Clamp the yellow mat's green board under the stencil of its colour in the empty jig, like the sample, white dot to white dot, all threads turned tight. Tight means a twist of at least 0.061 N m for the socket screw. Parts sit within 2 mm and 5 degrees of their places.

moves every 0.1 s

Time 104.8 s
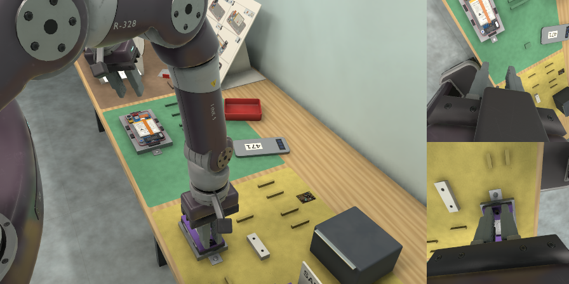C536 R497659381500600501416500446015e484534365 L454614452522595522596482481033e420496418

R499499499499441498500
R499500499499442499500
R500500499499442499500
R500499499499442499500
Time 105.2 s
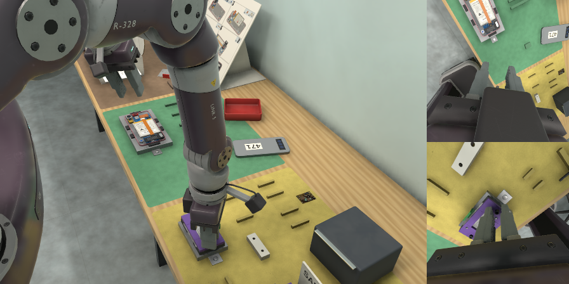C536 R497659381500600500491500400015e484534366 L454614452522595522596482481033e420496418

R499499499499442499500
R499499499500446499500
R500499499500467499500
R500499499500489500500
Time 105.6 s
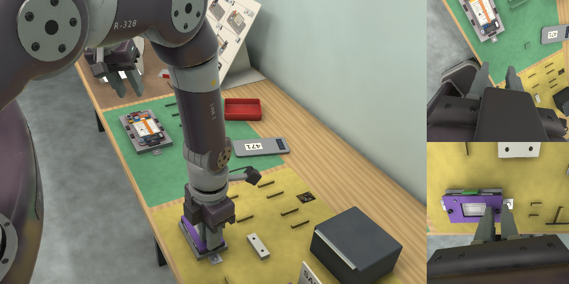C536 R497659381501600500560500420015e484534366 L454614452522595522596482481033e420496417

hold
hold
R500499499500500500485
R501499500500505500500
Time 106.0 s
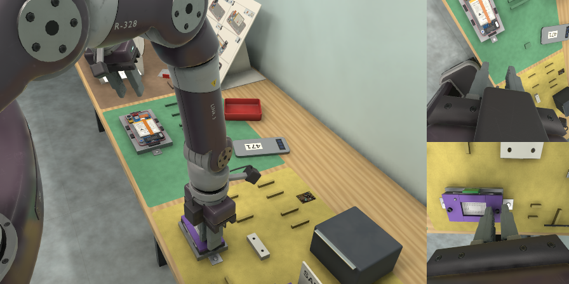C536 R497659381500600500561500421008e484534366 L454614452522595522596482481033e420496418

R501499499501526500500
R501499499501547500500
R501499499501557501500
R501499499501559501500
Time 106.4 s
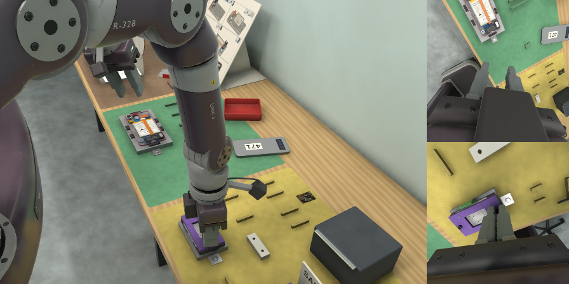C536 R497659382500600500506500400007e484534366 L454615452522595522596482481033e421496418

R501499498501559500500
R501499498501559500500
R501499498501559501500
R501499497501559501500
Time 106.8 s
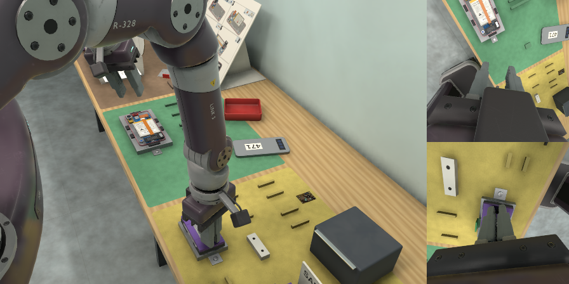C536 R497659382500600501425500434007e484534366 L454615452522595522596482481033e421496418

R501499497501558501500
R500499497500559501500
R500499497500558501500
R500499497500559501500
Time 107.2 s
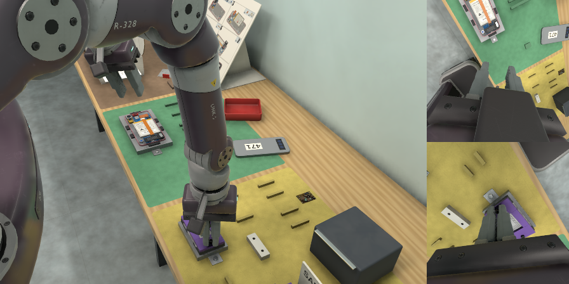C536 R498659382500600501401500517007e484534366 L454615452522595522596482481033e421496418

R499499497501559501500
R499499497501559501500
R499499497501558501500
R499499497501559501500
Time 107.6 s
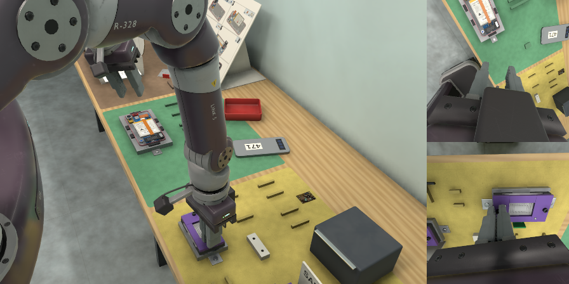C536 R498659382501600501451500587007e484534366 L454614452522595522596482481033e420496417

R499499498501559502500
R499499498501558502500
R499500498501559501500
R499500498501558501500
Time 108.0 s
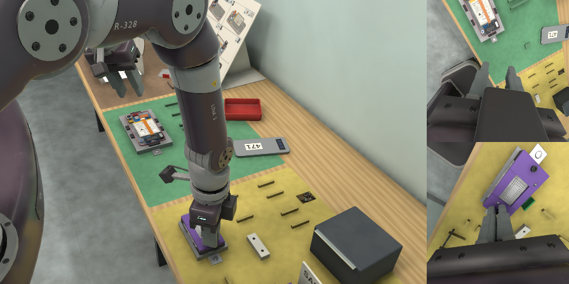C536 R498659382500600500540500592006e484534366 L454614452522595522596482481033e420496417

R499500498501557501500
R499499498501558501500
R499499498501559501500
R499499498501558501500
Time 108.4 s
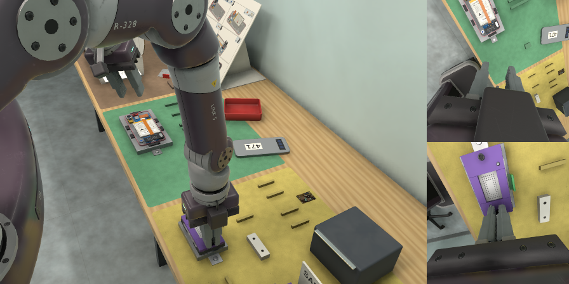C536 R498659382500600500596500526006e484534365 L454615452522595522596482481033e420496417

R499499499501558501500
R499499499501554501500
R500499499500532501500
R500499499500511500500
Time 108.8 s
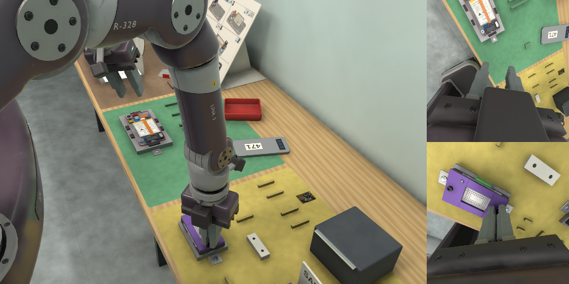C536 R498659382500600500590500456006e484535365 L454614452522595522596482481033e420496417

hold
hold
R500499499500475500510
R500499499499450499509
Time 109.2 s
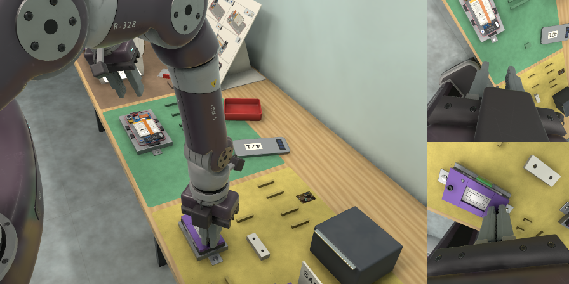C536 R498659382500600500595500469008e484535365 L454614452522595522596482481033e420496418

R500499499499442498500
R499499499499441499500
R499499499499443499500
R499500499499443499500
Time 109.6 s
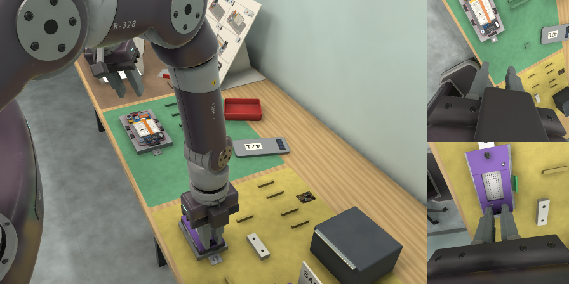C536 R498659381501600500583499555015e484534366 L454614452522595522596482481033e420496417

R500500499499443500500
R500499498499442500500
R500499499500443499500
R499499499500442499500
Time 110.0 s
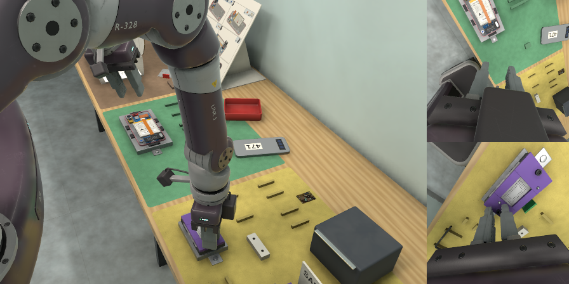C536 R498659381500600500510500600015e485535366 L454614452522595522596482481033e420496418

R499499499499442499500
R500499499499442499500
R500499499499442499500
R499499499499443499500
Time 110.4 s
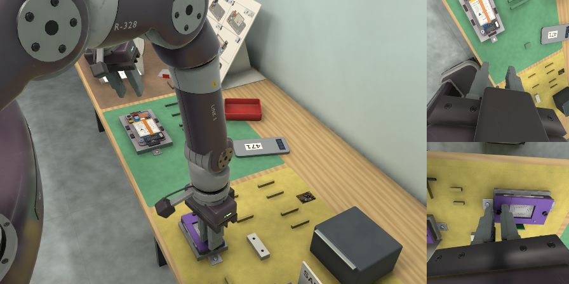C536 R498659381500600500428500570015e485534365 L454614452522595522596482481033e420496417

R499499499499442499500
R500499499499442499500
R500499499499442499500
R499500499499443499500
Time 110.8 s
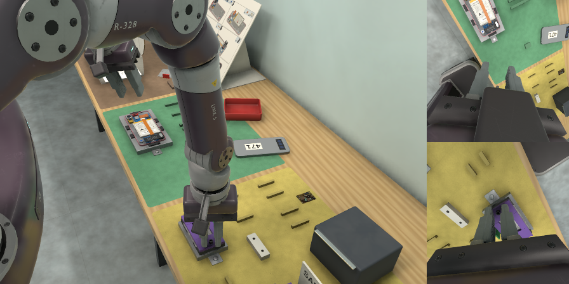C536 R498659381500600500401500487015e485534366 L454614452522595522596482481033e420496418

R499500499500443499500
R500499499500442499500
R500499499499442498500
R500499499499443498500
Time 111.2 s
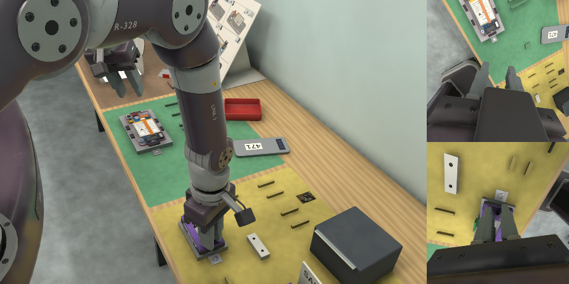C536 R498659381500600500449500414015e484535366 L454614452522595522596482481033e420496417

R499499499499443499500
R499499499499442499500
R500499499500443499500
R500499499500447499500
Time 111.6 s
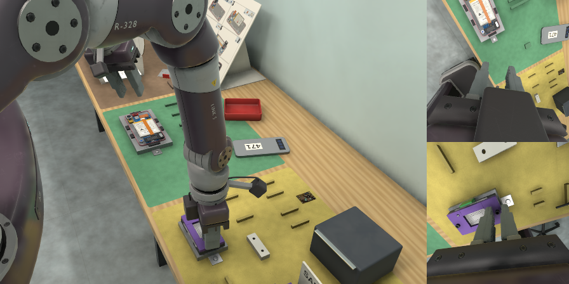C536 R498659381500600500534500406015e485534366 L454614452522595522596482481033e420496418

R500499499499467499500
R499499499500489500500
hold
hold
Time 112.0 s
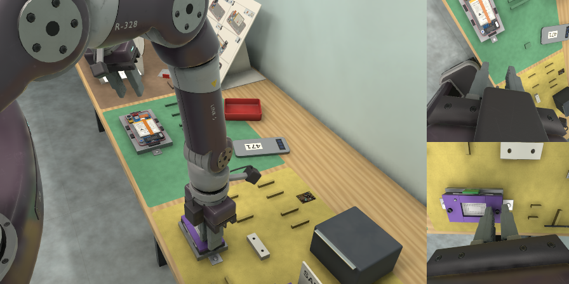C536 R497659381500600501561500421015e485534366 L454614452522595522596482481033e420496417

R500499499500501500485
R500499499500505500500
R500500499500525500500
R500500498501547501500
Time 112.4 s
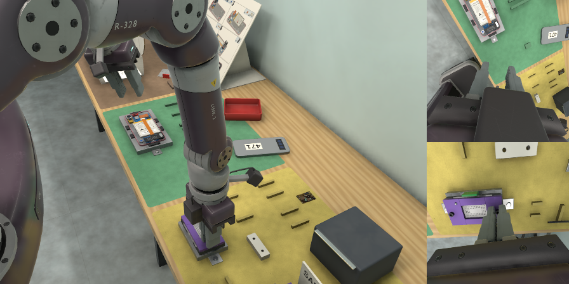C536 R497659382500600500546500411007e485534366 L454614452522595522596482481033e420496417

R500500498501556501500
R500500498501558501500
R500500498501559501500
R500500498501558501500
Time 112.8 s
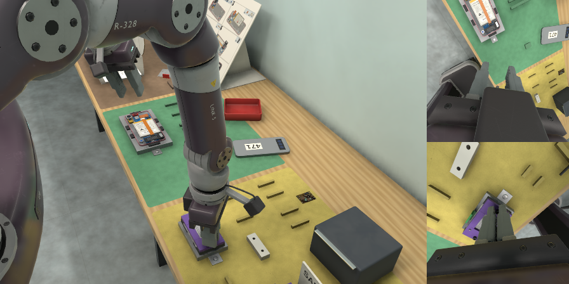C536 R497659382500600501460501408007e485534366 L454615452522595522596482481033e421496418

R500500498501558501500
R500500498501557501500
R500500498500558501500
R500500498500558502500
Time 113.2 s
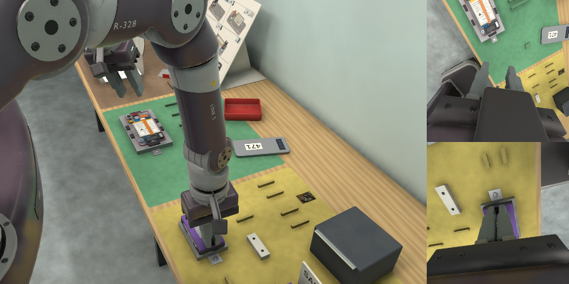C536 R498659382501600500404501473007e484534366 L454615452522595522596482481033e421496418

R500500498501559501500
R499500498501559501500
R499500498501558501500
R499500498501557501500
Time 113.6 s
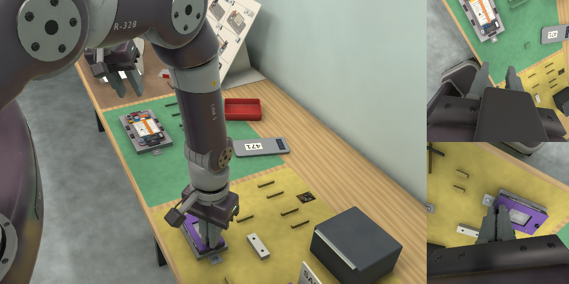C536 R498659382500600500420500560007e484535366 L454614452522595522596482481033e421496418

R499500498501557501500
R499500498501558501500
R499500498501558501500
R499500498501558501500
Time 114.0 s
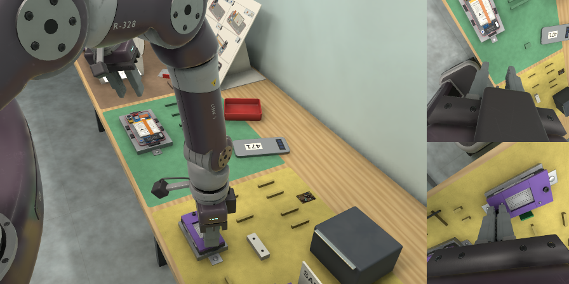C536 R498659382501600500496500600007e484535366 L454614452522595522596482481033e420496417

R499500498502558501500
R499500498502558501500
R499500498501559501500
R499500498501558501500
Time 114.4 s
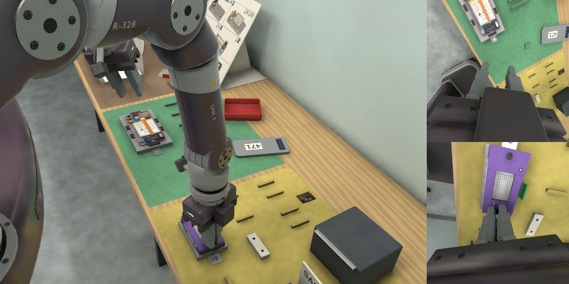C536 R498659382501600500576499565007e484535365 L454614452522595522596482481033e420496417

R499500498501557501500
R499500498501558501500
R499500498501558501500
R499500499501554501500
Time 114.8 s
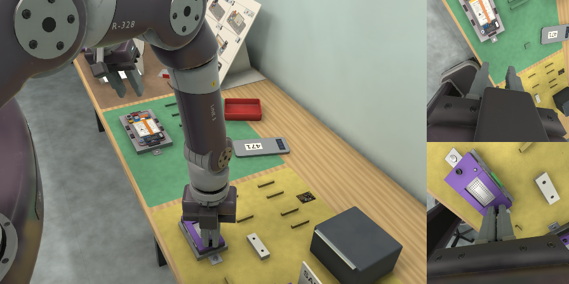C536 R498659382500600500598500482007e484535365 L454614452522595522596482481033e420496417

R500500499501534501500
R500500499500511500500
hold
hold
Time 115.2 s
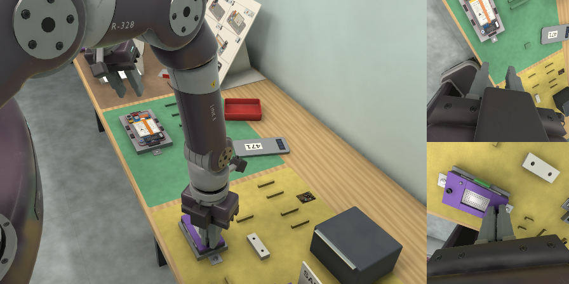C536 R498659382500600500589500454007e484535365 L454614452522595522596482481033e420496418

R500500499500475500510
R500500499500450499508
R500499499499442499500
R499499499499441499500
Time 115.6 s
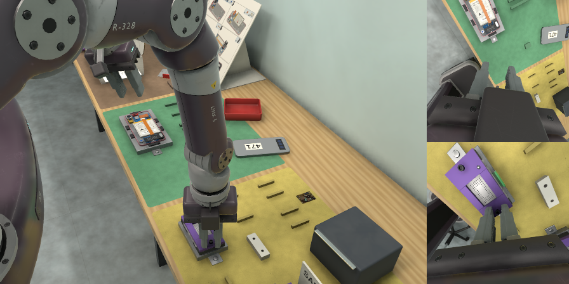C536 R498659381500600500599500513015e484535365 L454614452522595522596482481033e420496418

R499499499500442499500
R499499499499442499500
R500499499499443499500
R500499499499443499500
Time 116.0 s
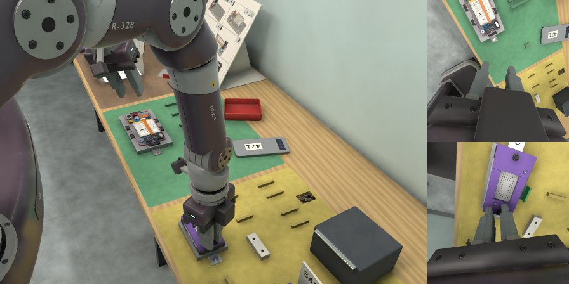C536 R497659381500600500553500585015e484535365 L454614452522595522596482481033e420496417

R500499499499441499500
R500499500499442499500
R499500499499442499500
R499500499499442499500
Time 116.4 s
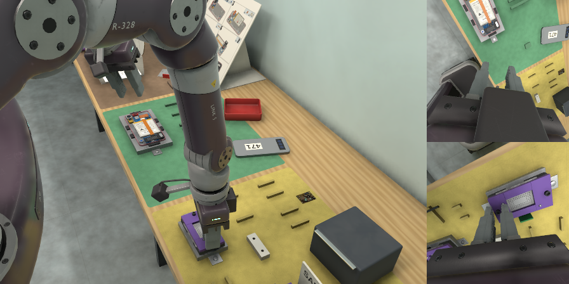C536 R498659381501600500466500594015e484535365 L454614452522595522596482481033e420496418

R499499499499442499500
R500499499499442499500
R500499499499442499500
R500499499499442499500
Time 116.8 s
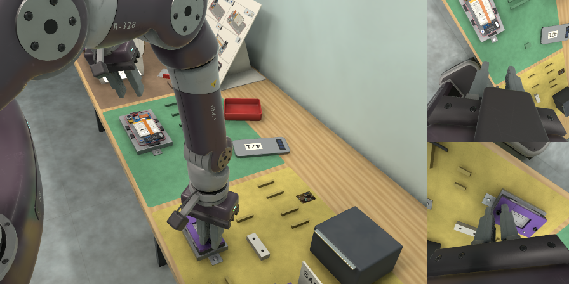C536 R498659381501600500405500533015e484535366 L454614452522595522596482481033e420496418

R500499499499441499500
R499499499499441499500
R499499499499441499500
R499500499499442499500
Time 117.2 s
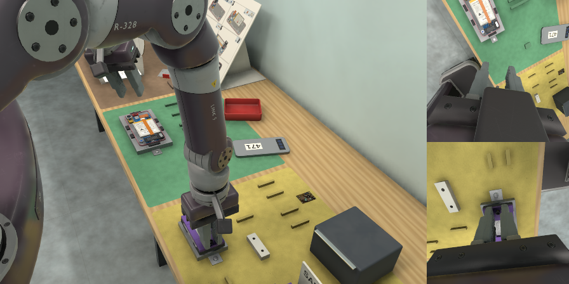C536 R498659382500600500416500446015e484535366 L454614452522595522596482481033e420496417

R500500498499442499500
R500499499499443499500
R499499499499443499500
R499499499500442499500
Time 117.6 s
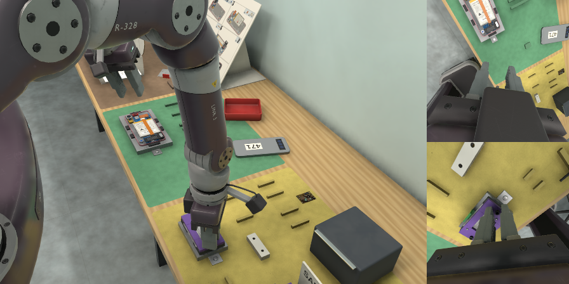C536 R497659381500600500490500401015e484535366 L454614452522595522596482481033e420496417

R500499499500442499500
R500499499499446499500
R500499499500466499500
hold
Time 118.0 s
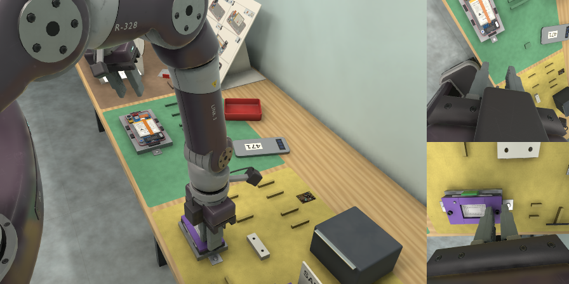C536 R498659381500600500559500419015e485535366 L454614452522595522596482481033e420496417

R499499499500498500500
hold
hold
R500499499500501500485
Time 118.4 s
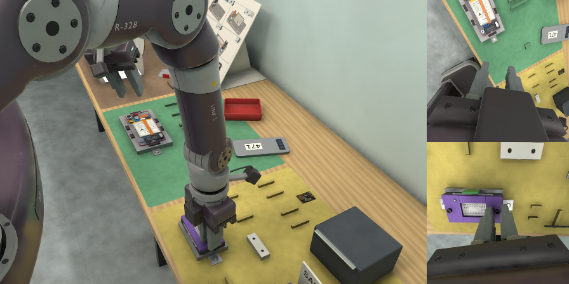C536 R497659381500600500561500421015e484535366 L454614452522595522596482481033e420496418

R500499499500505500500
R500499499501526500500
R500499498501548501500
R500499498501556501500
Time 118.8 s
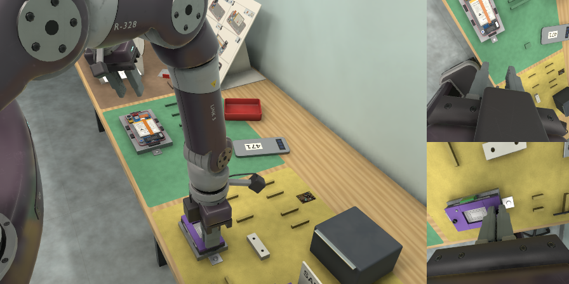C536 R497659382500600501527500404007e485535366 L454615452522595522596482481033e420496417

R500499498501559501500
R500499498501558501500
R500499498501558501500
R500499498500559501500
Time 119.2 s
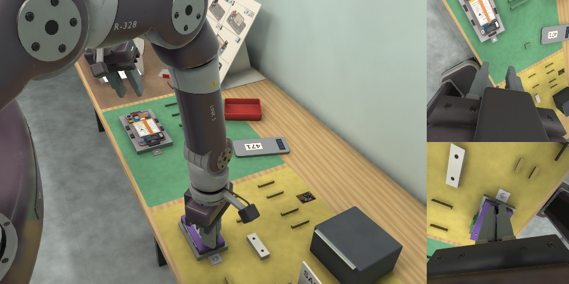C536 R497659382500600501442501419006e484535366 L454614452522595522596482481033e420496418

R500499498500559501500
R500499498501559501500
R500499498501559501500
R500499498501559501500
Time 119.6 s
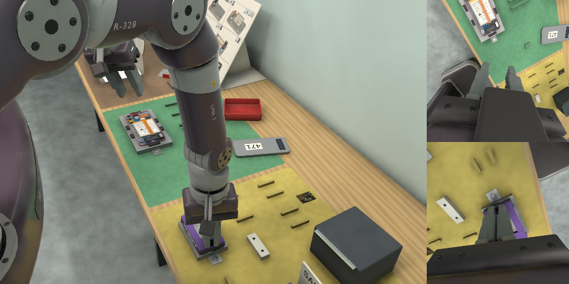C536 R498659382500600500400500495006e484535366 L454615452522595522596482481033e420496417

R499499498501559501500
R499499498501558501500
R499499498501557501500
R499499498501558501500
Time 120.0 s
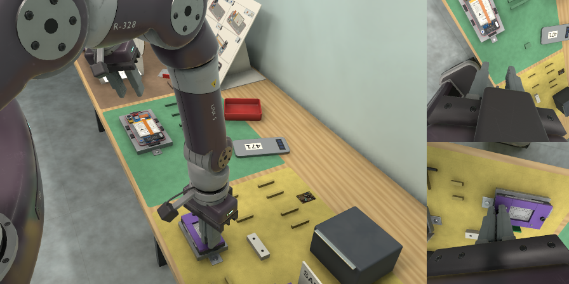C536 R498659382501600500435500576006e484535366 L454615452522595522596482481033e420496417

R499499498501558501500
R499499498501559501500
R499499498502557501500
R499499498502557501500
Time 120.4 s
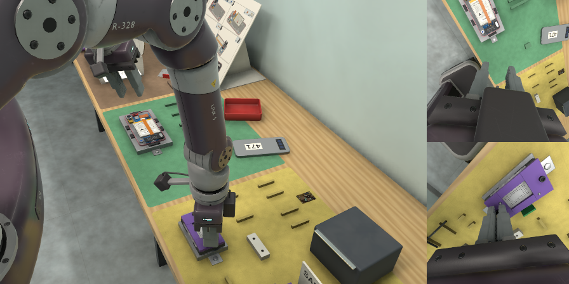C536 R498659382501600500518500598006e484535365 L454614452522595522596482481033e420496417

R499499498501559501500
R499499498501559501500
R499499498501558501500
R499499498501558501500
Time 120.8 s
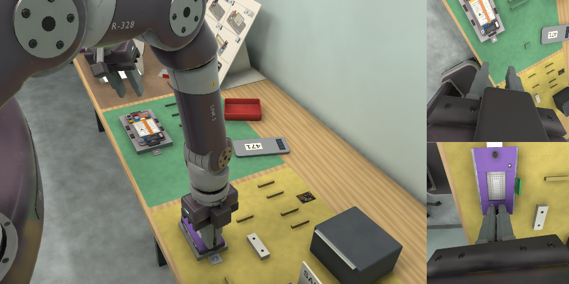C536 R498659382500600500589500547006e484535365 L454615452522595522596482481033e420496417

R499499498501558501500
R499499499501558501500
R499499499501553501500e502499501
R500499498501532500500
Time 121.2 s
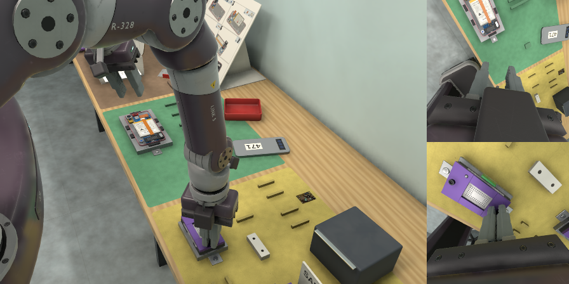C536 R498659382500600500593500463006e484535365 L454614452522595522596482481033e420496417

R500499498500511500500
R500499498500502500500
hold
hold
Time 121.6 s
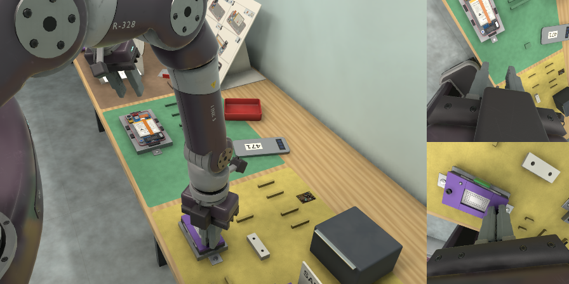C536 R498659382500600500588500453006e484535365 L454615452522595522596482481033e420496417

R500499499500475499510
R500499499499450499509
R499499498499442499500
R499499499499441499500
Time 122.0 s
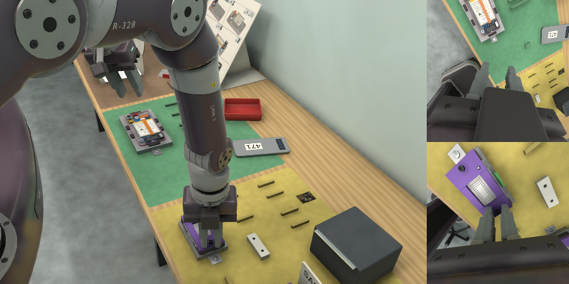C536 R497659381500600500599500513015e484535365 L454614452522595522596482481033e420496417

R500499499499443499500
R500499499499443499500
R499499499499442499500
R499499499499441499500
